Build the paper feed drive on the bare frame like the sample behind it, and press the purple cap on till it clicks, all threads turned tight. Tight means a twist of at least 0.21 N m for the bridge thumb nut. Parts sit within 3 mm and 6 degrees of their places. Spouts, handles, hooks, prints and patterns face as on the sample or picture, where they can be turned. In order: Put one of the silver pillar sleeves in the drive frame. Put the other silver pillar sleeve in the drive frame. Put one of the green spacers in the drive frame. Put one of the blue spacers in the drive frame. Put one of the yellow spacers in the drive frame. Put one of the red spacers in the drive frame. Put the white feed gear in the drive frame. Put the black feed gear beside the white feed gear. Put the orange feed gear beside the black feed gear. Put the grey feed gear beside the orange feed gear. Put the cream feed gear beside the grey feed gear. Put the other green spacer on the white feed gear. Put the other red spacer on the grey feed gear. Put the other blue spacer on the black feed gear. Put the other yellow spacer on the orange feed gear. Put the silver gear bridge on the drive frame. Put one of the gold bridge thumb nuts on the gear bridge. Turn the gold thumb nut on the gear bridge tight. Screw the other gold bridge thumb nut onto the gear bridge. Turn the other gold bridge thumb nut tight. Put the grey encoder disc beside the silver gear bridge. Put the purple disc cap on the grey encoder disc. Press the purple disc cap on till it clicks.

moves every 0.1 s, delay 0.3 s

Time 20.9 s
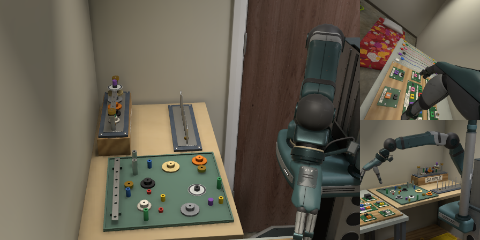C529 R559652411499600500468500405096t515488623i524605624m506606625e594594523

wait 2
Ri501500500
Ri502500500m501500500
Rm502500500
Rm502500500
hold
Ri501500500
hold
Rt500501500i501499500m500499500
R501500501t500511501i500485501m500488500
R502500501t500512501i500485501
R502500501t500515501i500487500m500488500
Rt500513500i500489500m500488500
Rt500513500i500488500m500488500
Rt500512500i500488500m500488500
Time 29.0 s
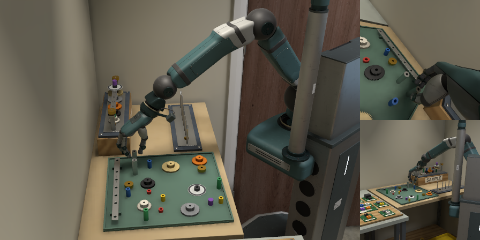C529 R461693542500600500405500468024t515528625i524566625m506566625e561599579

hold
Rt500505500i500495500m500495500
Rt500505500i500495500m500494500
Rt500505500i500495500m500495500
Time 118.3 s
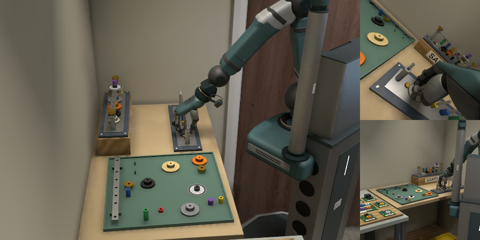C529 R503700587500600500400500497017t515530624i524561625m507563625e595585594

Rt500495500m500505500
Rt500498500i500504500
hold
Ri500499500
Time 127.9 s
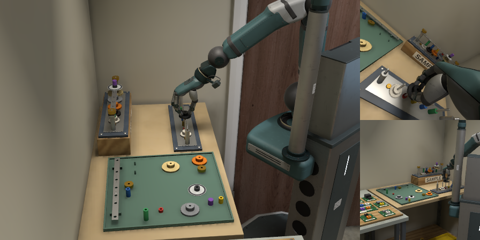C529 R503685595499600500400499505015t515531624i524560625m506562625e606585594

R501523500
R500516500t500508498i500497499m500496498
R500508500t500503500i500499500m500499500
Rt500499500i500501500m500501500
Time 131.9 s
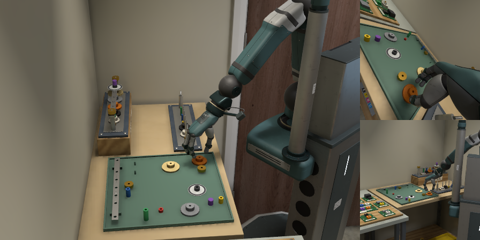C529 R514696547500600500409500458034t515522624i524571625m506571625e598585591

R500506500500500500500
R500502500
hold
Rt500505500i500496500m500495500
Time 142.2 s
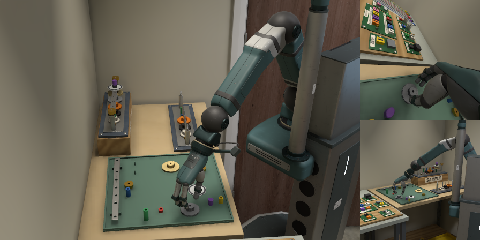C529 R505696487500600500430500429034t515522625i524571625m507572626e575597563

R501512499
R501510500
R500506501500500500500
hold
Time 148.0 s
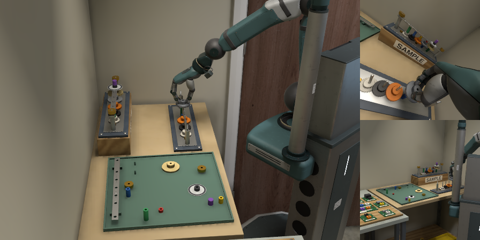C529 R501683614500600500403500522015t515531624i524561625m507562626e604585594

R500504500
hold
hold
hold
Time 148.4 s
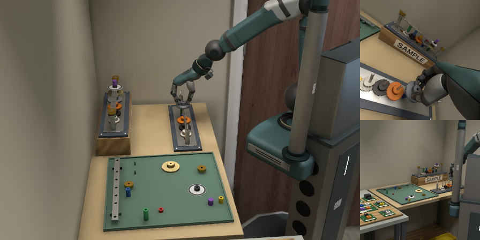C529 R501684614500600500403500522015t515531624i524561625m506562625e603585595

R500508500
R500517500
R500520500
R500517500t500508498i499497499m500495498
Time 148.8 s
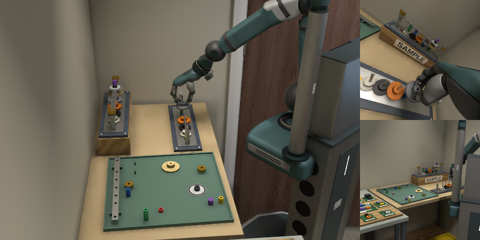C529 R501685614500600500403500522015t515531624i524561625m506562625e603585595

R500510500t500503500i500499500m500498500
Rt500499500i500501500m500501500
Rt500497500i500503500m500503500
Rt500495500i500505500m500505500
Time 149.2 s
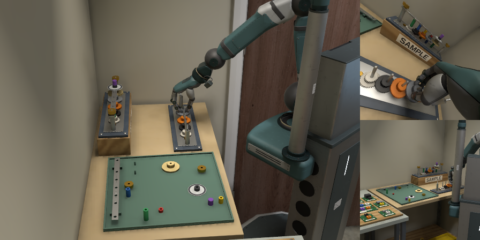C529 R501692614500600500403500522015t515531624i524561625m506562625e598585596

Rt500492500i500508500m500508500
Rt500495500m500506500
hold
Ri499501500
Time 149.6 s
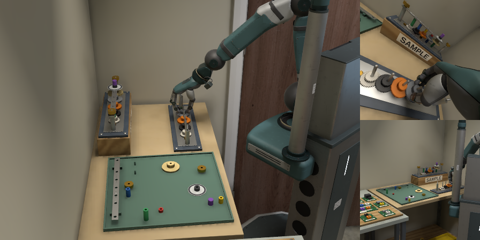C529 R501693614500600500403500522021t515528625i524564625m506565626e597585596

hold
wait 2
R500491499500500500500
R500482498t500499500i500501500
R498476491500497500500
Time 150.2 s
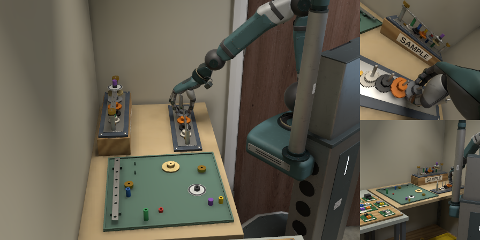C529 R501693614500600500403500522032t515523625i524570625m506571626e597585596

R494474482500495500500
R489482469500491500500
R485493457500488500500
R483503451500487500500
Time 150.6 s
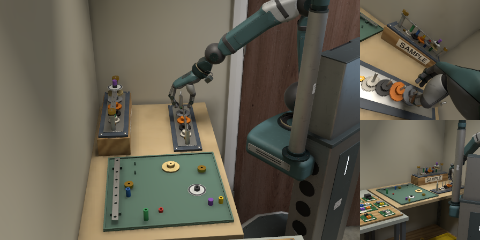C529 R500685612500600500402500520033t515523625i524571625m506571626e601585595

R483505449499488500500
R485506447499488500500
R487506445499487500500
R491507445500487500500
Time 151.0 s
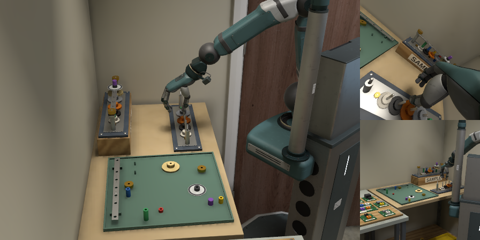C529 R495682597500600501400500505033t515522625i524571625m506571626e600585594

R495507444499488500500
R498507444499488501500
R501507444499488501500
R504507444499488500500
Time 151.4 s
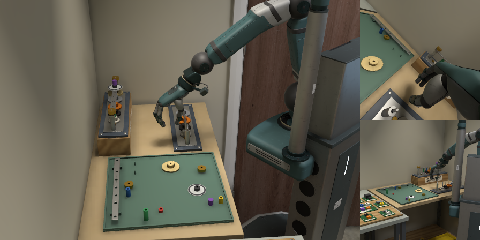C529 R489685573501600501401501484033t515522625i524571625m506571626e592586592

R506508446500488500500
R505512454500490500500
R505517465499493500500
R503518478
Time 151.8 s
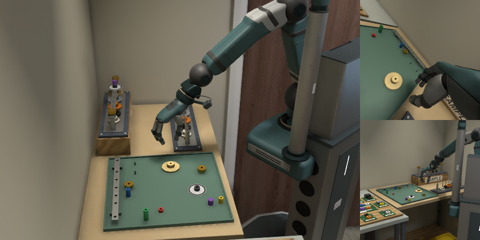C529 R489688551500600500405500467033t515522625i524571625m506571626e586587588

R502516490
R501510497500499500500
hold
hold
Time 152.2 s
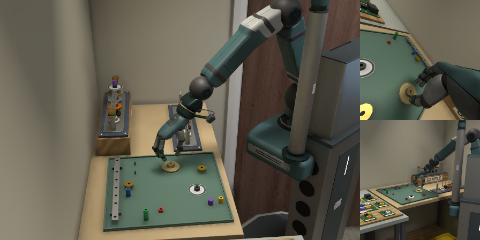C529 R490694539500600500409500459033t515522625i524571625m506571626e580589583

hold
R500505499
R500510499
R500512500
R500510500
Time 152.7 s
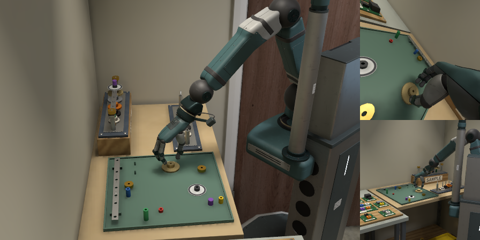C529 R491696538500600500409500459033t515522625i524571625m506571626e579590582

R500506500
hold
hold
Rt500506500i500495500m500494500
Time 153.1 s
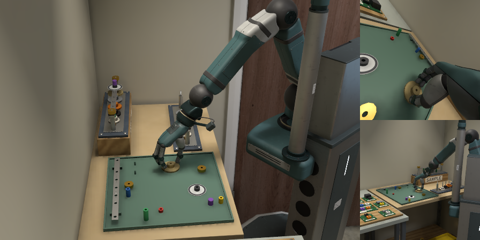C529 R490701538500600500409500459033t515522625i524571625m506571626e576591581

hold
Rt500506500i500495500m500494500
Rt500505500i500495500m500494500
Rt500505500i500495500m500494500
Rt500505500i500495500m500494500
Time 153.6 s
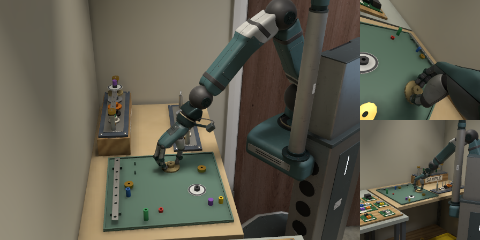C529 R490701538500600500409500459026t515526625i524568625m506567626e576591581

Rt500500499i500495500m500499499
Ri500495500
Rt500506498i500499499m500496498
Rt501511498i500499499m500494498
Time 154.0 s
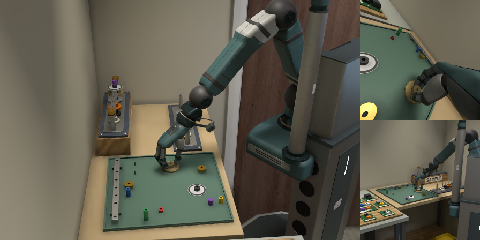C529 R490701538500600500409500459017t515530625i524562625m506562626e576591581

Rm500495499
Ri499497499
Rm500494498
hold
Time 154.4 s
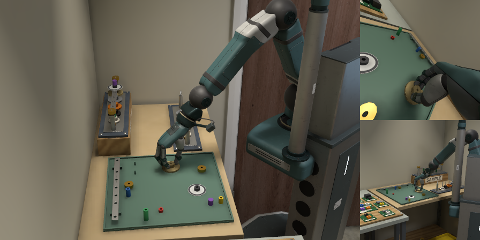C529 R490701538500600500409500459016t515530624i524561625m507561626e576591581

hold
R500491503500501500500
R499483507500502500500
R498479521500505500500
R497480535500508500500
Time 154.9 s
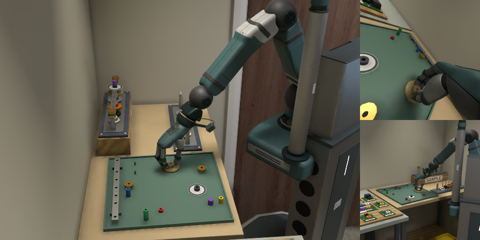C529 R490701538500600500409500459015t515531625i524561625m507562626e576591581

R496482547500510500500
R495484553500512500500t500510498i499496499
R495486555500512500500t501512497i499495499m499493498
R497486557501512500500m499492497
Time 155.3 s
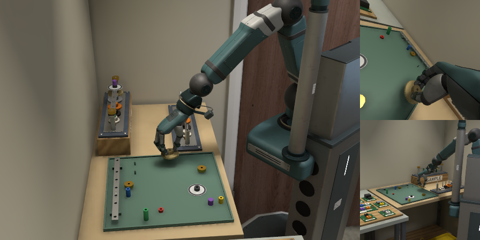C529 R490692549500600500406500467015t515531625i524561625m507562626e582588585

R500485558501513500500t501512496
R502486558500513500500
R506487557500513500500i499495498m500493497
R508486558501513500500
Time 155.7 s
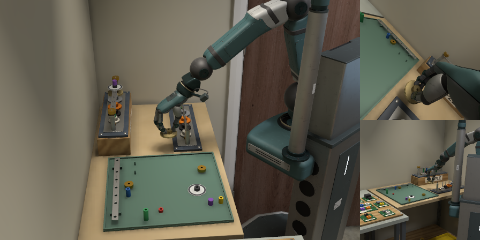C529 R488686571500600500401500484015t515531625i524561626m506561626e589586591

R512486558501513500500
R514486557501514500500
R515487556500514500500
R515487555501514500500
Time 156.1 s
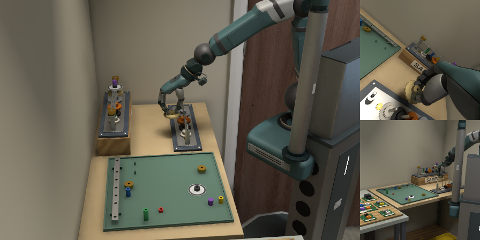C529 R491680594500600500400500504015t515531624i523561625m507561626e597585594

R514490549501512499500
R511494539501510499500
R507502526501506500500
R504509514501503500500
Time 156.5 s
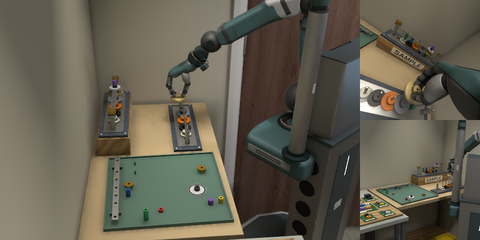C529 R498675615499600499403500524015t515531624i523561625m507561626e604585594

R502508506t500509498i500497499m499495498
hold
hold
hold
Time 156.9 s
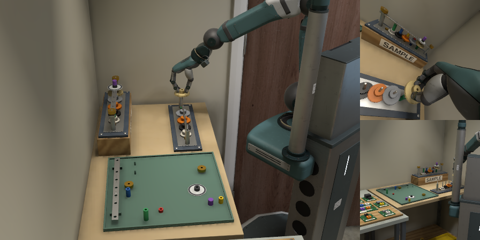C529 R500676624500600500405500531015t515531624i523561625m507561626e604585594

R500501501
R500503501
R500504500
R500504500
R500504500
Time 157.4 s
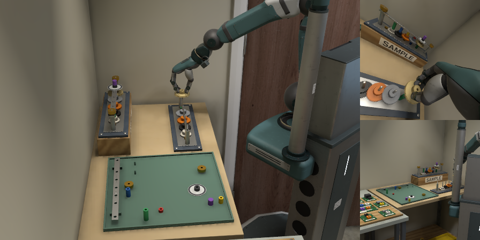C529 R500677624500600500405500531015t515531625i524561625m506561626e604585595

R500504500
hold
hold
hold
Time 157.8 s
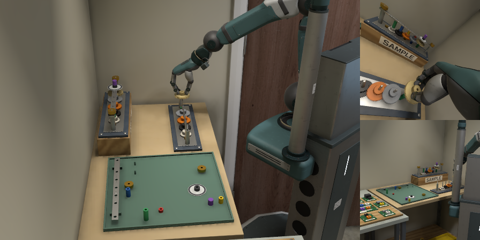C529 R500678625500600500405500531015t515531625i524561625m506561626e603585595

R500506500
R500513500
R500520500
R500523500
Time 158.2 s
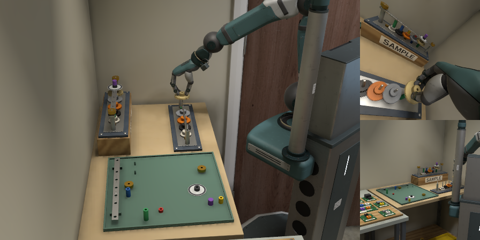C529 R500679624500600500405500531015t515531625i524561625m506561626e603585595

R500521500
R500514500t500507498m500496498
R501507500t500502500i500499500m500499500
Rt500499500i500501500m500501500
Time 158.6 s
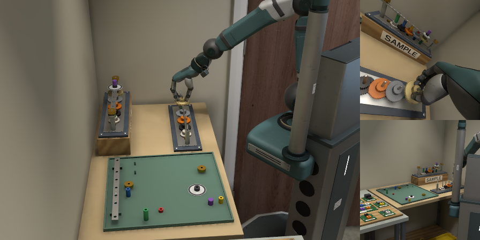C529 R500687624500600500405500531015t515531625i524561625m506561626e598585596

R500500500t500497500i500503500m500503500
Rt500495500i500505500m500505500
Rt500492499i500509500m500510499
Rt500495499i500507500m500507499
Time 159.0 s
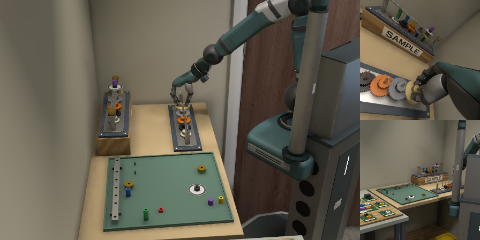C529 R500691624500600500405500531017t515530625i524561625m506562626e596585597

hold
hold
hold
hold
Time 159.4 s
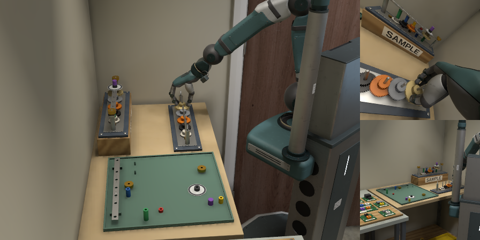C529 R500691624500600500405500531031t515523624i524569625m506570625e596585597

hold
R500490500
R500481498t500504500i500495500m501495500
R499479489500497500500
R496483478500494500500
R493490463500490500500t500503501m500498500
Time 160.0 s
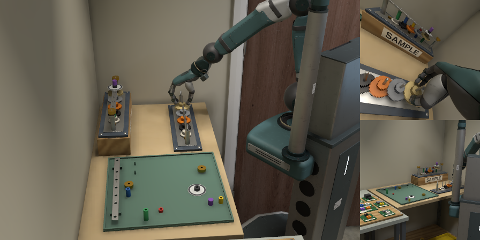C529 R500688624500600500405500531033t515523624i524570625m506571625e597585597

R492498451500487500500t500501500i499499500
R491502444500486500500t500501500
R490503441499485500500t500502500i500498500m500498500
R490503440499485500500t500499500i500501500m499500500
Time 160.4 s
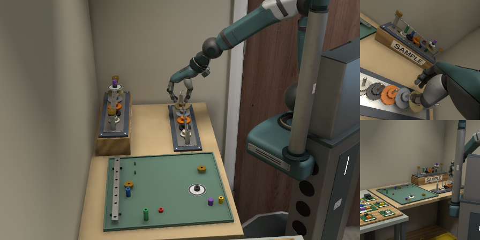C529 R499682616500600500403500523024t515527624i524566625m507566625e602585595

R490503439499485500500t500503500i500498500m500498500
R490503439499486500500t499500500i500501500m500501500
R491503439499486500500
R491503439499486500500t500499500m500501500
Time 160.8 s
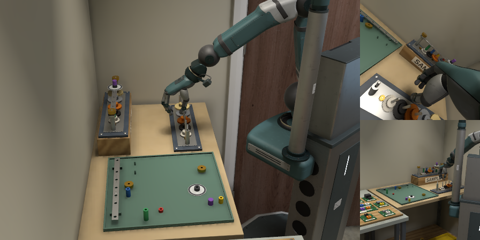C529 R494683590500600501400500499022t515528624i524565625m506565625e599585594

R491503439499487500500
R491503439499488500500
R492503439499488500500
R492503439499488500500
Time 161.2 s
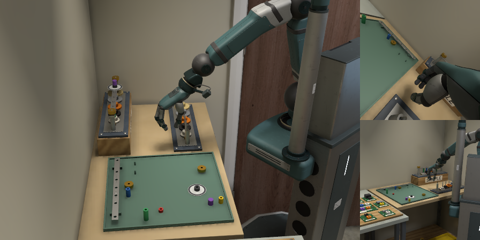C529 R490684566500600501402500479022t515528624i524565625m506565625e592586592

R491503439499489500500
R491503440499490500500
R492503440499490501500
R492503440499491501500
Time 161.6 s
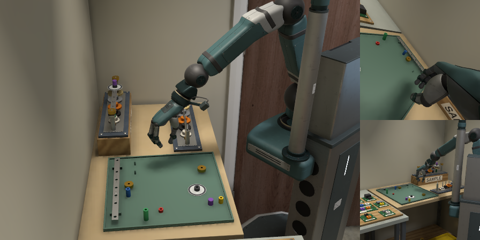C529 R485685542500600501407501462022t515528624i524565625m506565625e583588585

R492503440499491500500
R492503441500492500500
R492503441499492500500
R491503441499493501500
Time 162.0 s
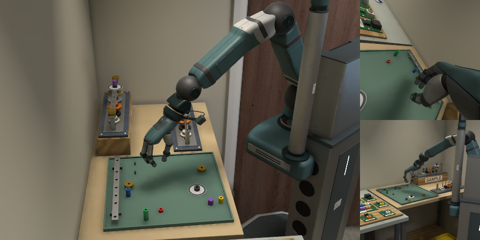C529 R481686517500600500414500450022t515528624i524565625m506565625e573593576

R491503443499493501500
R493503449499494501500
R495504458499495500500
R496509473
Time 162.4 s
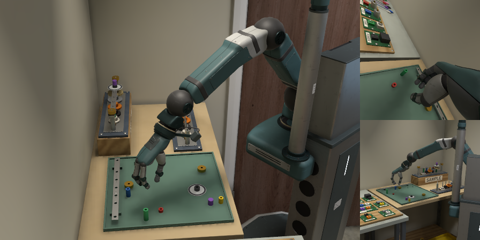C529 R477687493500600500420500440022t515528624i524565625m506565625e565601564

R498513487
R500509496
hold
hold
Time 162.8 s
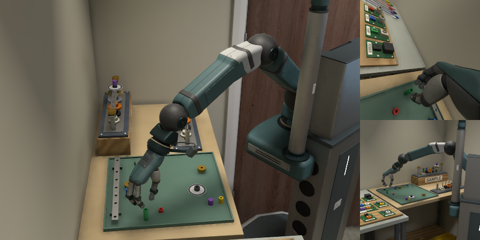C529 R474690478501600500424501436022t515528624i524565625m506565625e559611554

hold
R500508500500499500500
R500516499
R500519499
R500516500500500500500
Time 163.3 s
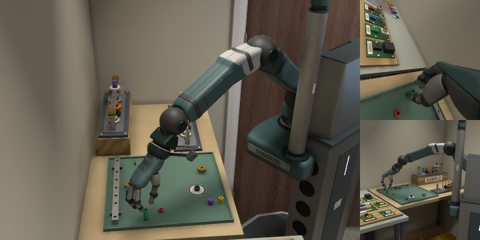C529 R474692477500600500424500436022t515528624i524565625m506565625e558612554

R500509500
R500503500
hold
Rt500504500i500495500m500495500
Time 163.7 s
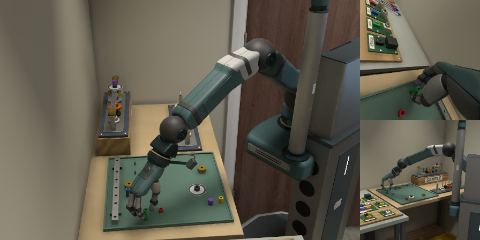C529 R474699477500600500424500435022t515528624i524565625m506565625e557614552

hold
Rt500504500i500495500m500495500
Rt500504500i500495500m500495500
Ri500495500m500495500
